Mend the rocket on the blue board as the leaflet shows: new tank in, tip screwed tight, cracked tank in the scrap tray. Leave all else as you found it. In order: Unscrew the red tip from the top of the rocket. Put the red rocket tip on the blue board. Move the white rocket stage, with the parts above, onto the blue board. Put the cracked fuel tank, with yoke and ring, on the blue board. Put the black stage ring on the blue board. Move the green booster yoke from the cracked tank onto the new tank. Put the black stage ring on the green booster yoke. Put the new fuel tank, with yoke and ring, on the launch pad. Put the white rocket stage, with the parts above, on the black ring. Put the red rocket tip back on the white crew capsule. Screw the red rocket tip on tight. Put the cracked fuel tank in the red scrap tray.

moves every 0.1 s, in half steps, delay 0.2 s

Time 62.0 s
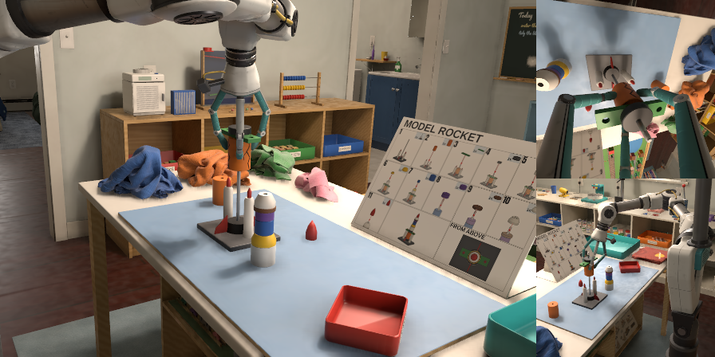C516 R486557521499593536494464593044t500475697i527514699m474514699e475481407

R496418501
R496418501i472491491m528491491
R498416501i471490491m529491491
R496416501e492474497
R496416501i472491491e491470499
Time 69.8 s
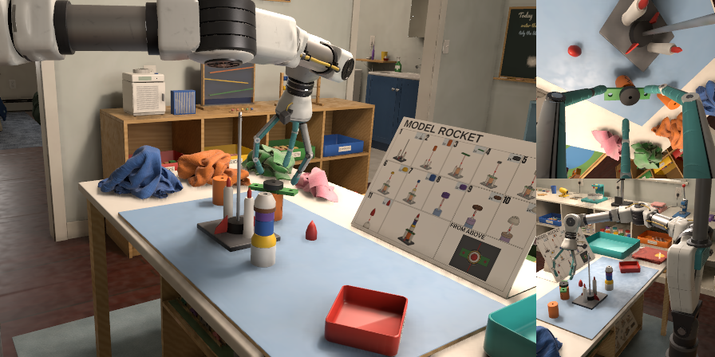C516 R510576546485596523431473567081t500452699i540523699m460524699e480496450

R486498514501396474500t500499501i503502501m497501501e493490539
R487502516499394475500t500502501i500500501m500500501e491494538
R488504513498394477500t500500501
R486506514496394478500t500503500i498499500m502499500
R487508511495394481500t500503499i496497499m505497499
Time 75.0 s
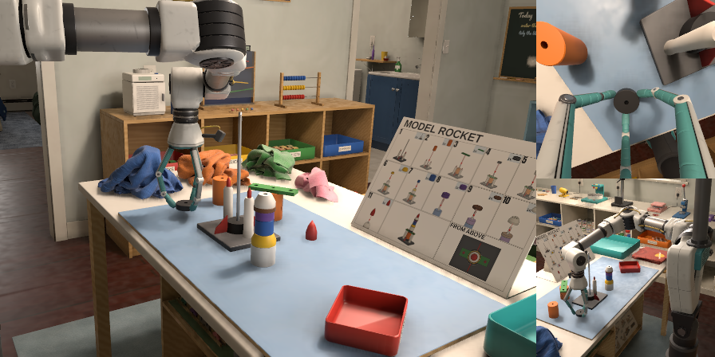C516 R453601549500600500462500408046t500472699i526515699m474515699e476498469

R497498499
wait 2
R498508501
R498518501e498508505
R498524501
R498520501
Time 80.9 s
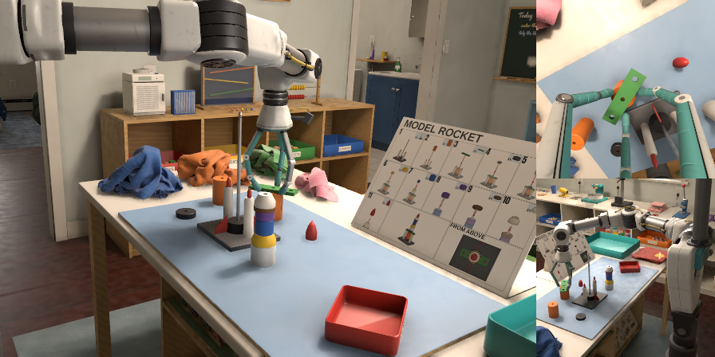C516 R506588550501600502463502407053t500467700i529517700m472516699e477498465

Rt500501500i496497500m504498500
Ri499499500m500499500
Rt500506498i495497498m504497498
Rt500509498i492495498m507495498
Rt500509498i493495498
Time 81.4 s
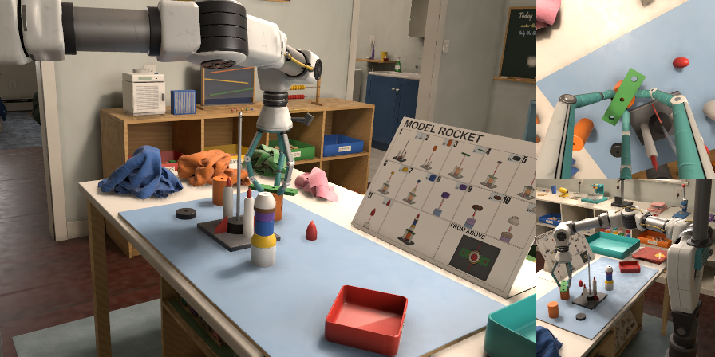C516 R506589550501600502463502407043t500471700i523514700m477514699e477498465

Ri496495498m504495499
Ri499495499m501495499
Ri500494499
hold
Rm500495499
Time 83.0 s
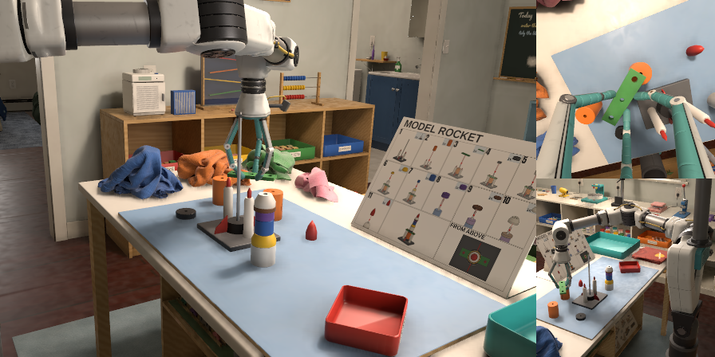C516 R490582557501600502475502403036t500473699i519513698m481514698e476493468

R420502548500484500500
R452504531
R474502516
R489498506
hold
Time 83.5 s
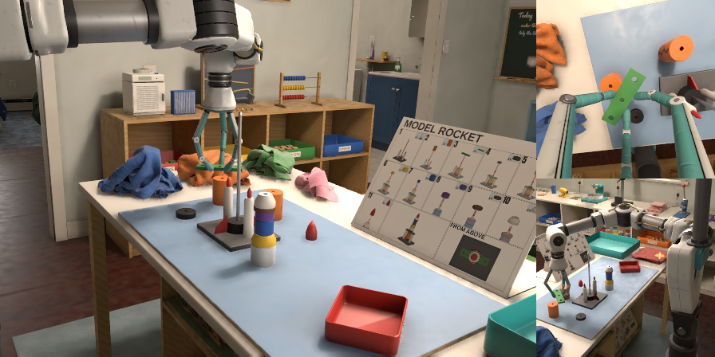C516 R471581567501600502491502400036t500472699i519513698m482513698e472493478

hold
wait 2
Rm502494499
hold
hold
R502508510
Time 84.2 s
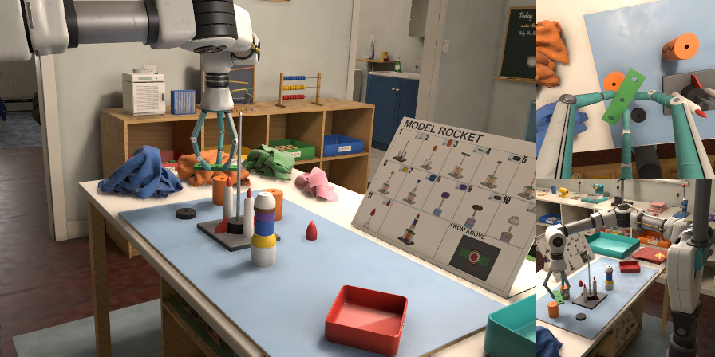C516 R470581568500600502491502400036t500472699i519513698m481513698e471493478

R505518519
R510528533499500503500
R512530538
R508528533
R505522524
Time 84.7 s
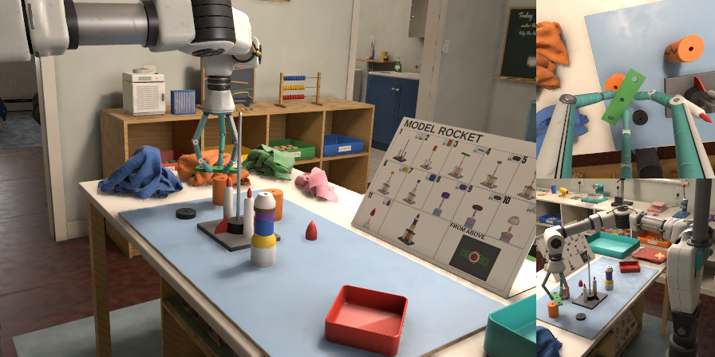C516 R471583570500600502491502400036t500472699i518513698m481513698e470495481

R501514513
hold
R498502501
hold
hold
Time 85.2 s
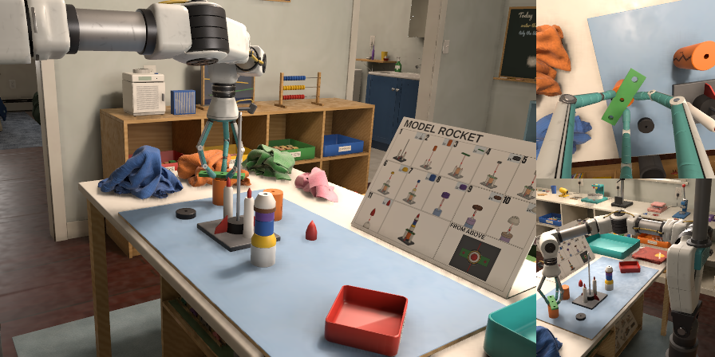C516 R473588575499600502491502400036t500472699i518513698m481513698e467499486

R497500499
R497502499i498493499m501494499
hold
hold
hold
hold
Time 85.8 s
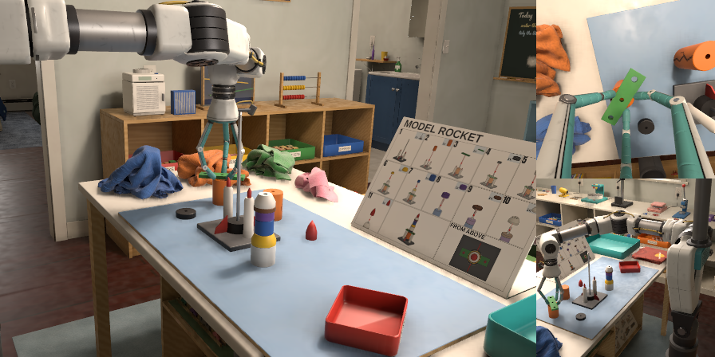C516 R473589575499600502491502400036t500472699i519513699m481513698e468499486

Rt500504499i499497499m501497499
Rt500501500i500500501m500500501
Rt500499500i501500500m499500500
Rt500499500i502501500m498501500
Rt500498500m498501500
Rt500498500i503501500m497501500
Rt500495500i507503500m493503500
Rt500497500i507503501
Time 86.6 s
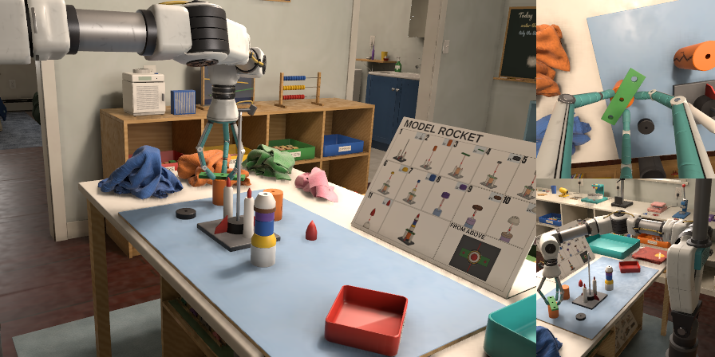C516 R473589575499600502491502400040t500470700i520514699m479514699e468499486

R496498501t500499500m495502501
hold
Ri501500500
hold
hold
R497476499500506500500i501500500
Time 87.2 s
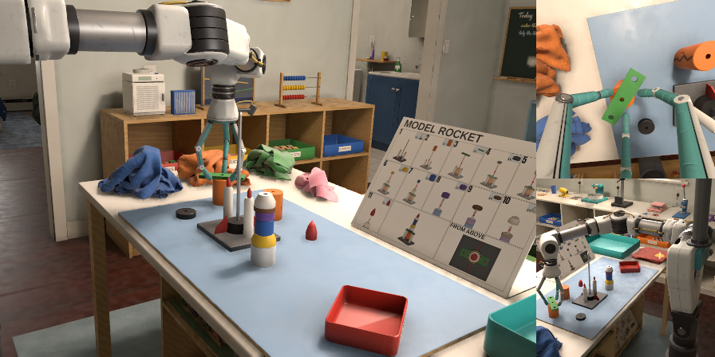C516 R473589575499600502491502400054t500466700i528517700m472517700e468499486

R493456494500518500500m499500500
R485448482500542500500i501500500e510462486
R473458469498566501500t500499500i501500500
R467478459498586501500m499500500
R463496452498594501500
R463508452498598501500
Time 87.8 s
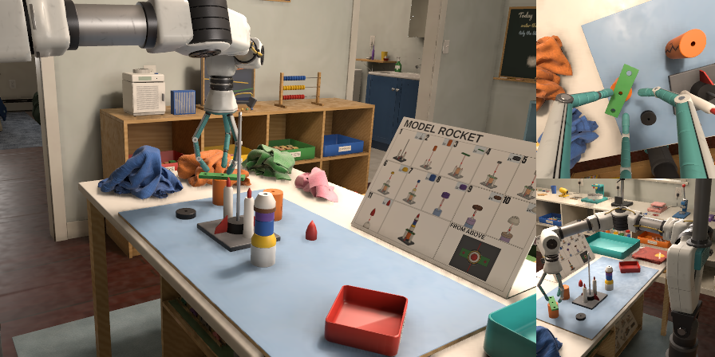C516 R471582573500600502473502404055t500466700i529517700m471517700e469494483

R461514453498600501500i501501500m499501500
R464516456499600503500
R465520458499600503500
R467522457499600503500
R465524460498600501500t500499500i501500500m499500500e507492480
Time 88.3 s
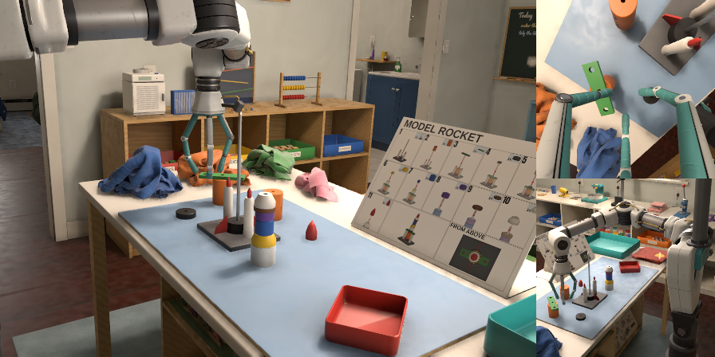C516 R464584564500600502419501441057t500465700i530518700m470518700e472490476

R465528458498600501500e506490483
R465530460498600501500t500499500
R467536459498602501500
R468542461498598501500
R473548468498582501500
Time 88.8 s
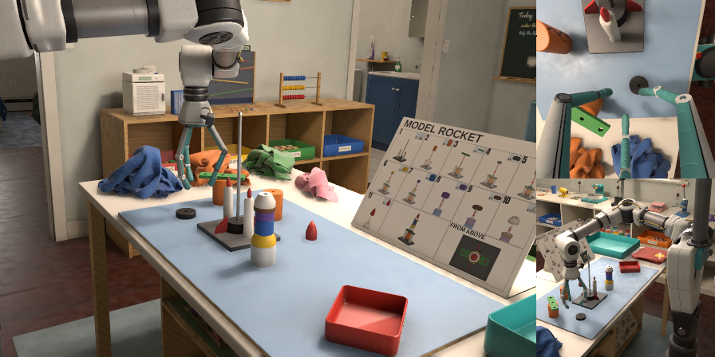C516 R458589555500600501400500505058t500464700i531518700m469518700e474488472

R478550476498562501500
R488538485498538501500
hold
R495506498500508500500
hold
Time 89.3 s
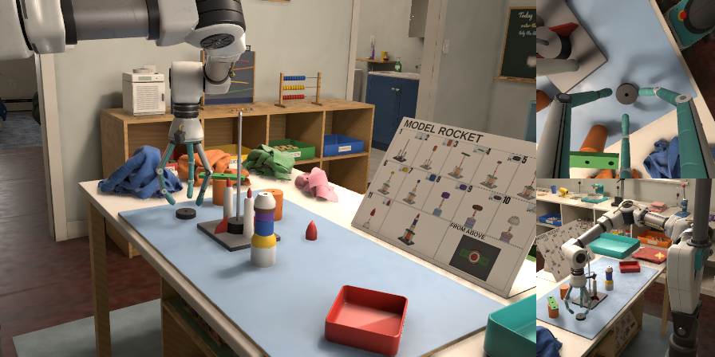C516 R453598549500600500416500555058t500464700i531518700m469518700e475490470

hold
R497498499
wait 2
R498514501
R498530501
R496538500
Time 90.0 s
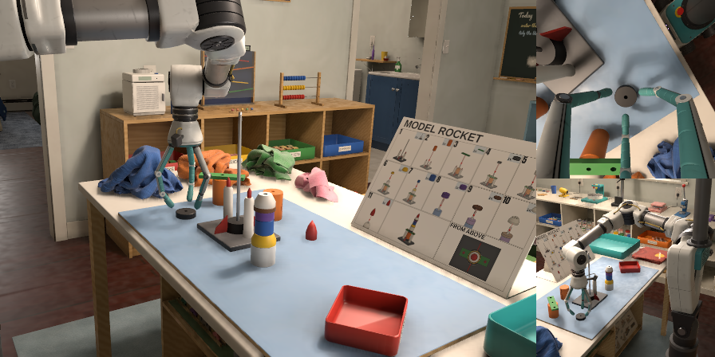C516 R453599549500600500418500558058t500464700i531518700m469518700e475491470

R496534500
R498522501
hold
hold
Rt500503500i497499500m503499500
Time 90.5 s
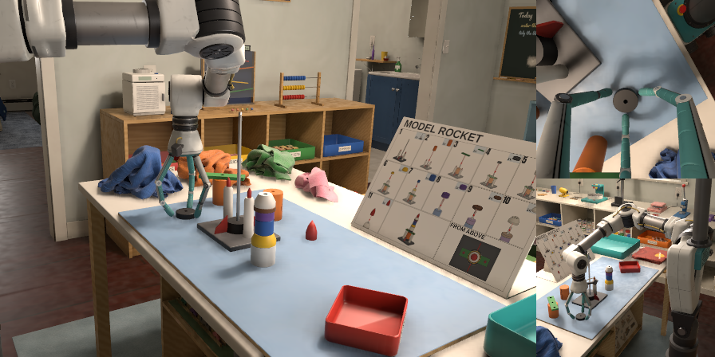C516 R453605549500600500418500558058t500464700i531518700m469518700e475494471

Rt500505500i495498500m505498500
Rt500505500i495497500m505497500
Rt500505500i496497500m504497500
Rt500505499i495497499m505497499
Rt500505498i493496498m507496498
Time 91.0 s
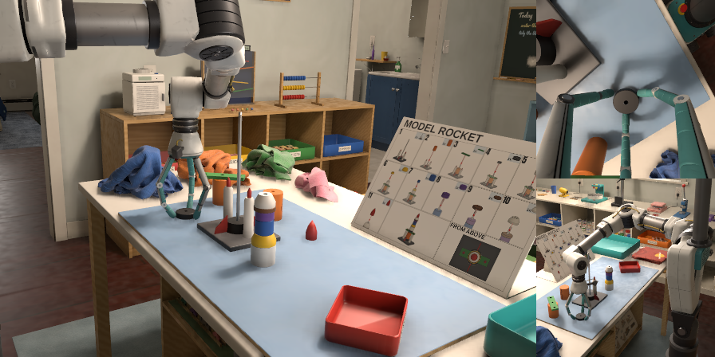C516 R453606549500600500418500558049t500469700i527516700m473516700e475495472

Rt500506499i491495498m509495498
hold
hold
Ri492496498m508496498
hold
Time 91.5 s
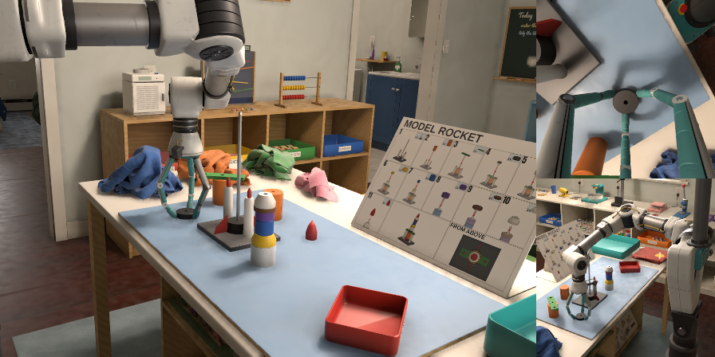C516 R453606549500600500418500558045t500471699i525514699m474514699e475495472

hold
R496476501
R498452501
R500418506
R507394512
R518382532
R532386550
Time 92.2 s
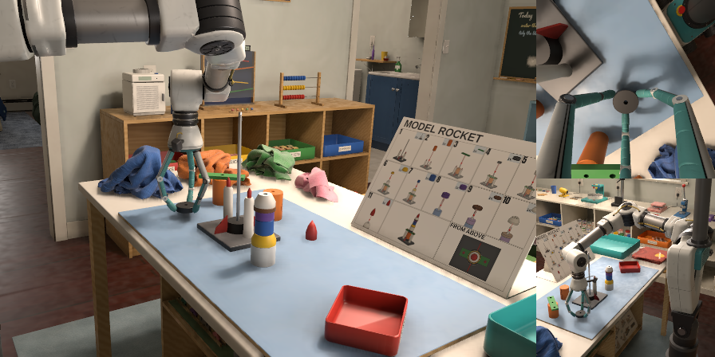C516 R453600549500600500418500558045t500471700i525514700m474514699e475492471

R547410572
R560436591
R569466602
R570488606
R560506591
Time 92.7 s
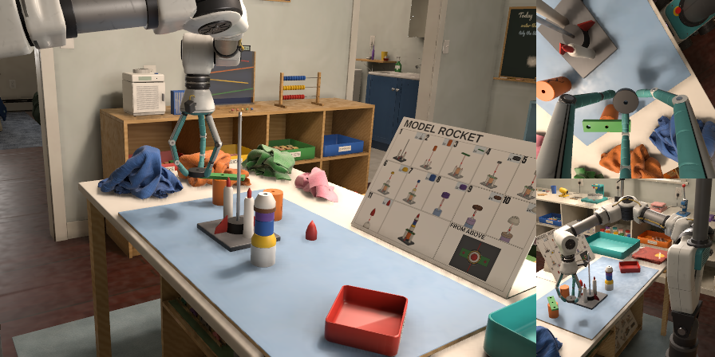C516 R460581559500600500418500558045t500471700i525514700m474514699e472484474

R546514570
R526512541
hold
hold
hold
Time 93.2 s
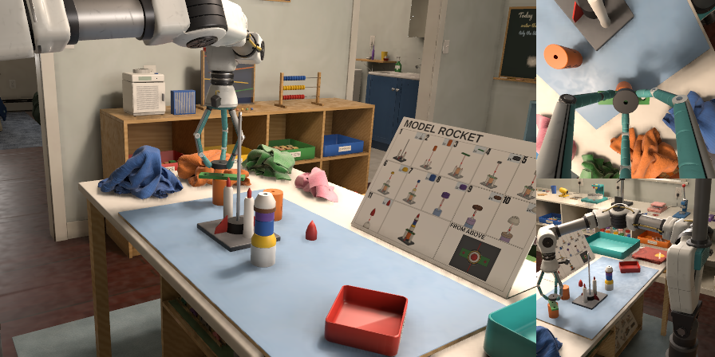C516 R472581576499600499418500558045t500471700i525515700m474514699e465491489

hold
hold
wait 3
R498508501
R498518501502500499500
R497524499
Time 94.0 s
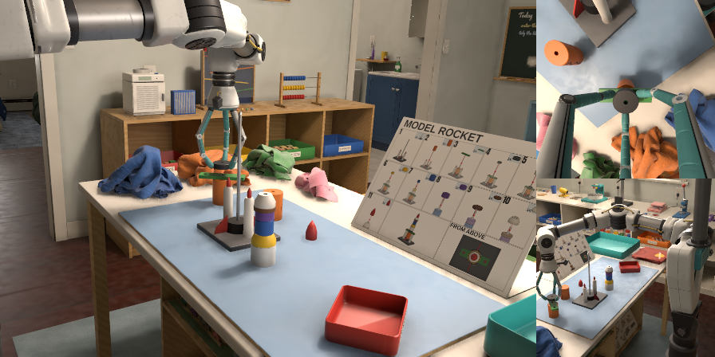C516 R473581577500600500418500558045t500471700i525514699m474514699e465491489

R497520499
R497512499
hold
hold
hold
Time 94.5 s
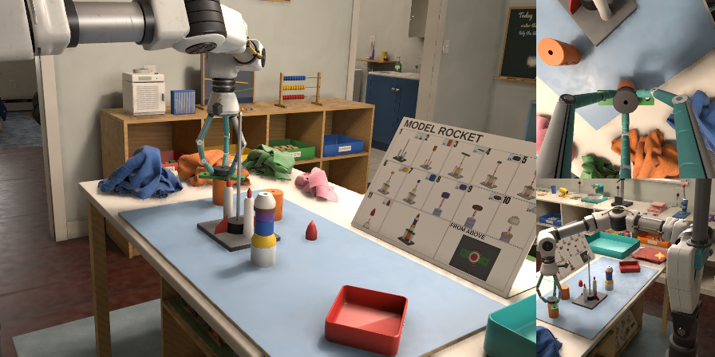C516 R473585577500600501418500558045t500471700i525515700m474514699e465493489

hold
R496502500
R496504500
R496504500
hold
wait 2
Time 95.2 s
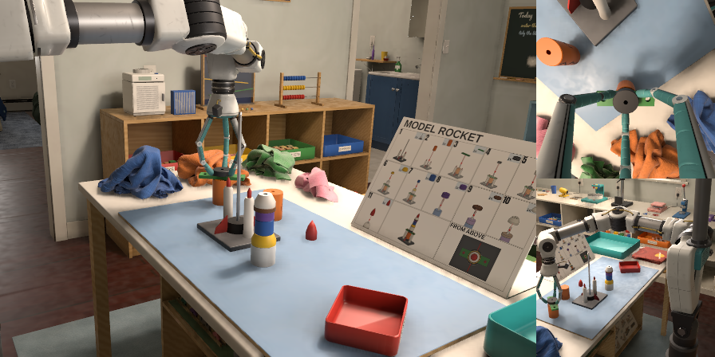C516 R473586577500600501418500558045t500471700i525515699m474514699e465494489

Rt500504499i494497499m506498499
Rt500501500i498499500m502499500
Rt500499500i501500500m499500500
Rt500498500i501501500m499500500
Rt500498500i502501500m498501500
Rt500498500i502501500m498501500
Rt500494500i504503500m495503500
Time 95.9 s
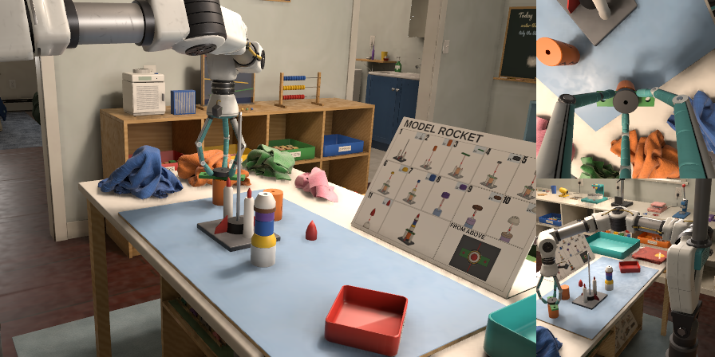C516 R473586577500600501418500558049t500470700i527515700m473515700e465494489

Rt500495500m497502500
hold
hold
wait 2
R498480501t500499500i501500500m499501500
R498464501501500504500t500498500i502501500m498502500
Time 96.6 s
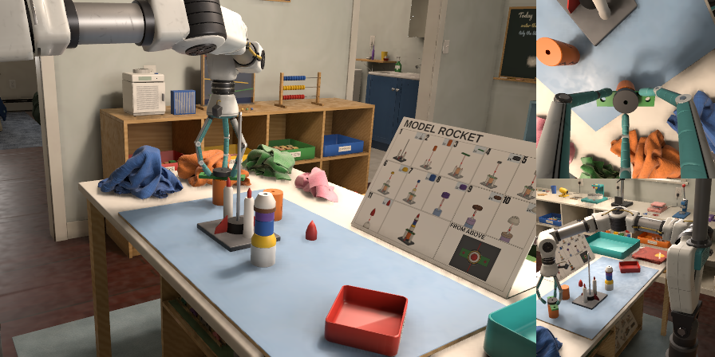C516 R473586577500600501418500558059t500464700i531518700m469518700e465494489

R501452497509500512500t500494500i506503500m494503500
R504452494515500522500t500498500i502501500m498501500
R511456489520500529500t500494500i505503500m495503500
R517460487523500532500t500498500i502501500m498501500
R523472483525500533500t500493500i507504500m493504500
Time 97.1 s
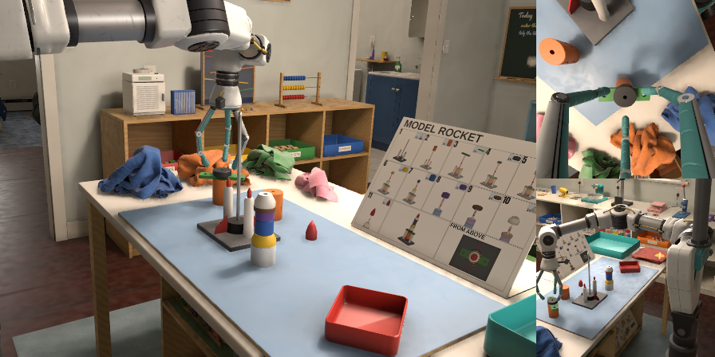C516 R473579577493600505419491557067t500460700i535520700m465520700e467492486

R526484479525500531500t500492500i508504500m492504500
R526502479521500528500
R520514484517500523500
R511516489
R505508496507500508500
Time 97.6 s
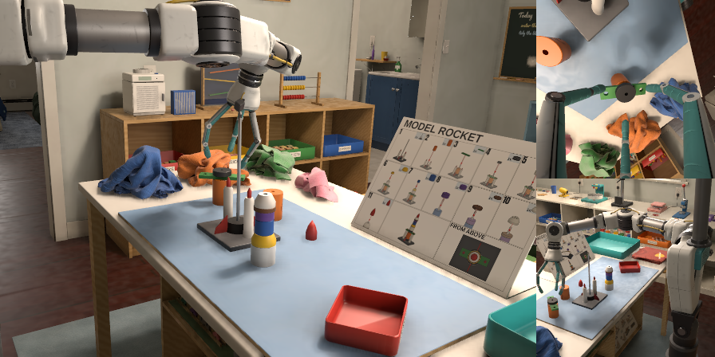C516 R476576574473594521423466554088t500449700i544525700m456525700e474498473

R499502498
R496498501501500502500
hold
R496498501
hold
